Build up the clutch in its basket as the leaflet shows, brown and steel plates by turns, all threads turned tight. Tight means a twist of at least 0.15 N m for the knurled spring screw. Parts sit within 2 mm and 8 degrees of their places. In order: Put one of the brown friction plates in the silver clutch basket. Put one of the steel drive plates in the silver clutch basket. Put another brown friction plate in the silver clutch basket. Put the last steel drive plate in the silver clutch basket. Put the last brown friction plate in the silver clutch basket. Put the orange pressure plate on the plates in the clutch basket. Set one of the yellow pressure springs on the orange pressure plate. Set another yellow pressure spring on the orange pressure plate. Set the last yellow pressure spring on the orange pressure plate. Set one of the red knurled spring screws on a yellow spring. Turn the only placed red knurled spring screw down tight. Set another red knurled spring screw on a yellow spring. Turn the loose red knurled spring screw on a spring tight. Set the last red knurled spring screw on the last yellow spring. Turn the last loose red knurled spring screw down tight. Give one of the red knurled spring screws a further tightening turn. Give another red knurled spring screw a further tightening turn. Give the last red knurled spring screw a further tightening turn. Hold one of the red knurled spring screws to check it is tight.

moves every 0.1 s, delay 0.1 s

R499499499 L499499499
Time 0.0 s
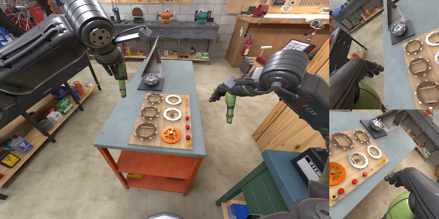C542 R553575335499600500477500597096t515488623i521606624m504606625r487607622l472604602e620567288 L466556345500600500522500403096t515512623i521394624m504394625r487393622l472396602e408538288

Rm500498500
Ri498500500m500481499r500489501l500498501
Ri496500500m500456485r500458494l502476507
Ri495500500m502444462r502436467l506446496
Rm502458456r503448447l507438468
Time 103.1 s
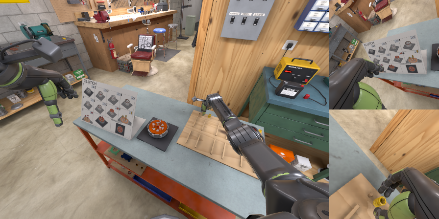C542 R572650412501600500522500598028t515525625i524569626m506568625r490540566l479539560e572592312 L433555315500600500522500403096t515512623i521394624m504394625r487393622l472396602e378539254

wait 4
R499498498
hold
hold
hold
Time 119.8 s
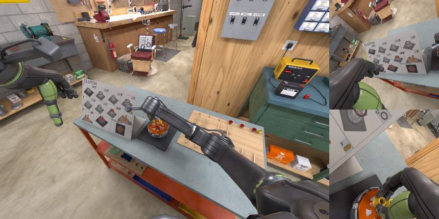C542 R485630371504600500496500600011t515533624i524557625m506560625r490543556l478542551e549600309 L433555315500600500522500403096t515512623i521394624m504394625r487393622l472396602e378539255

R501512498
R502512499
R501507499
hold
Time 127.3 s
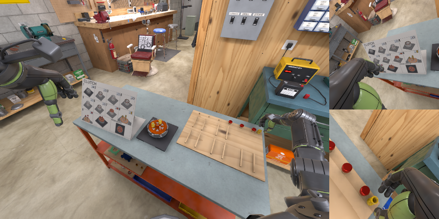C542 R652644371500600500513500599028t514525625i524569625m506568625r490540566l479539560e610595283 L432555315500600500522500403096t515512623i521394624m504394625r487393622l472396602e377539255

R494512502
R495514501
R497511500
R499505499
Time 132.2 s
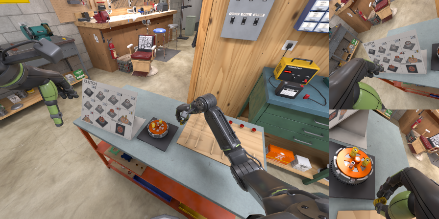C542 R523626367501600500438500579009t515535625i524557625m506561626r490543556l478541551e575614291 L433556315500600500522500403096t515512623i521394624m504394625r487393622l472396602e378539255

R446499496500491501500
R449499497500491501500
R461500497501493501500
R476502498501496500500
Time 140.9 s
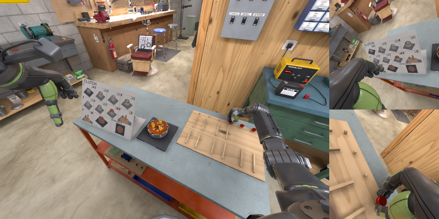C542 R612651390500600501487500599016t515532625i524561626m506565626r490540566l479539559e597599293 L433555315500600500522500403096t515512623i521394624m504394625r487393622l472396602e377539255

R500498499t501507498i499494498m500495498l501501497
R499489499r500500497l501501498
R500478499r500500497l501500498
R500472499l500500498
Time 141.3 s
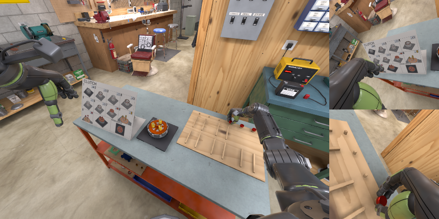C542 R612649390500600500487500599015t515532624i524560626m506564625r490540563l479540556e598599293 L433555315500600500522500403096t515512623i521394624m504394625r487393622l472396602e377539255

R499471499r500500497l500500498
R499468500500498500500
R499464500500496500500t501508498r500501497l500501498
R489464499500492501500l500501498
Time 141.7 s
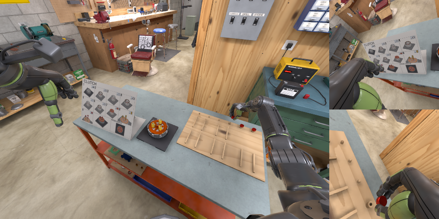C542 R612638390500600500486500599015t515532624i524559626m506564625r490540560l479540554e601596293 L433555315500600500522500403096t515512623i521394624m504394625r487393622l472396602e377539255

R476467497500489501500r500501498
R461479495500488500500t501509497r500501498l500501499
R449491494500488500500l500501499
R444498494500488500500m500495498r500501499
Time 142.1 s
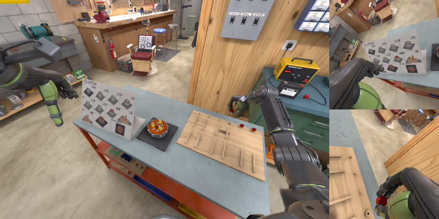C542 R603625389500600501472499596015t515532624i524559626m506564625r490541557l478541552e601594293 L433555315500600500522500403096t515512623i521394624m504394625r487393622l472396602e377539255

R444498494500489501500i498494498r500501499
R444499493500489501500r500502499e482513504
R444499493500488501500
R444499493500488500500t501510497
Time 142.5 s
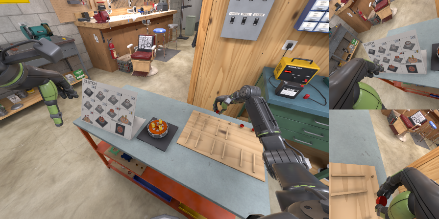C542 R579625387500600500456500590014t515532624i524559626m506563625r490543556l478542551e596600294 L433555315500600500522500403096t515512623i521394624m504394625r487393622l472396602e377539255

R444498494500488500500
R444498493500488501500
R445498493500489501500
R445498493500489500500
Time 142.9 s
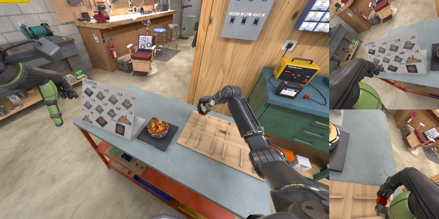C542 R555625384500600500440500580014t515532624i524559626m506563625r490543556l478542551e588603297 L433555315500600500522500403096t515512623i521394624m504394625r487393622l472396602e378539255

R444498494500488500500
R444498494500488501500
R445499493500488501500
R445499493500489501500
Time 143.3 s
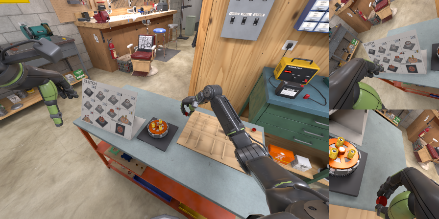C542 R532625381500600500427500569014t515532624i524559626m506563625r490543556l478542551e577604301 L433555315500600500522500403096t515512623i521394624m504394625r487393622l472396602e378539255

R445499493500489500500
R445499493500488500500
R448499493500489501500
R460500494501491501500
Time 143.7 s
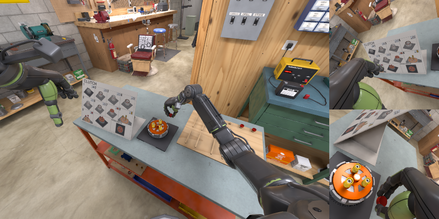C542 R508625379500600500417501555014t515532624i524559626m506563625r490543556l478542551e564603306 L433555315500600500522500403096t515512623i521394624m504394625r487393622l472396602e378539255

R474502496501494500500
R488502497500497500500
hold
hold
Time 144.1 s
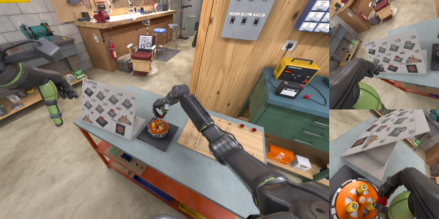C542 R495626377500600500412500547014t515532624i524559626m506563625r490543556l478542551e557601308 L433555315500600500522500403096t515512623i521394624m504394625r487393622l472396602e378539255

hold
hold
R502499500
R503499500
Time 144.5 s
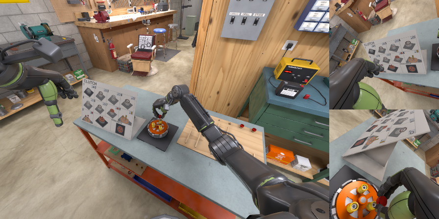C542 R495626377500600500412500547014t515532624i524559626m506563625r490543556l478542551e557601308 L433555315500600500522500403096t515512623i521394624m504394625r487393622l472396602e378539255

hold
hold
R501505498
R501511498
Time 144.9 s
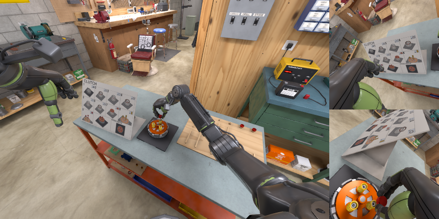C542 R496626377500600500412500547014t515532624i524559626m506563625r490543556l478542551e557601308 L433555315500600500522500403096t515512623i521394624m504394625r487393622l472396602e378539255

R501511498
R500507498
R500506499
R501505499
